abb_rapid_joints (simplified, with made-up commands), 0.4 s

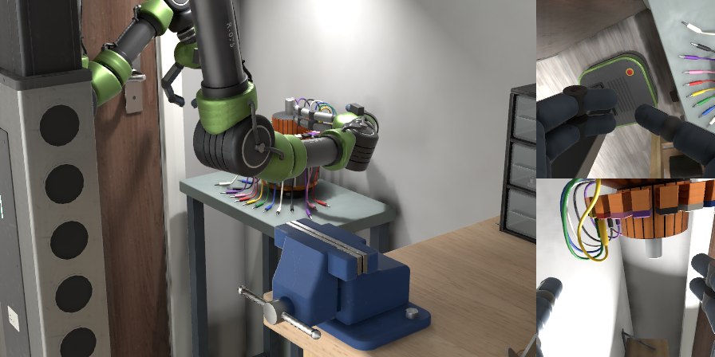R joints -13 3 79 -73 30 -15, 562 81 200, 13 99 6, -99 13 3, 114, tips 0 -66 146, 12 64 147, -12 65 147. L joints 16 -15 140 21 -103 145, 334 272 209, -18 8 -98, 86 -47 -19, 13, tips 0 16 130, 12 -14 131, -12 -14 131. Torso joints 665. Base. Camera -619 -1354 672, 55 77 -32, 81 -59 -1
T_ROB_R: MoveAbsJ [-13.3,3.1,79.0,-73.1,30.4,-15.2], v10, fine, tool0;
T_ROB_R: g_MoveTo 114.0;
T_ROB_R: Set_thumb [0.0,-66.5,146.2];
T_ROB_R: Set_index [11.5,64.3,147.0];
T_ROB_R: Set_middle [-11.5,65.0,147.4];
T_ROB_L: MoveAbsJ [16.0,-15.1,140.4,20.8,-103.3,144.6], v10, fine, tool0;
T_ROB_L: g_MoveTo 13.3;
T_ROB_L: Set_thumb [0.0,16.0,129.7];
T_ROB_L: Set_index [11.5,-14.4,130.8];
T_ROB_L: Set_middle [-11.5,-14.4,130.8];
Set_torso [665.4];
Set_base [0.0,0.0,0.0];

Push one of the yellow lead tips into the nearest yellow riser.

T_ROB_R: g_MoveTo 82.9;
T_ROB_R: Set_thumb [0.0,-50.1,145.6];
T_ROB_R: Set_index [11.5,49.4,146.8];
T_ROB_R: Set_middle [-11.5,48.8,146.8];
T_ROB_L: g_MoveTo 13.4;
T_ROB_L: Set_thumb [0.0,16.2,130.0];
T_ROB_L: Set_index [11.5,-14.5,130.7];
T_ROB_L: Set_middle [-11.5,-14.5,130.7];
Set_base [0.2,0.0,0.0];
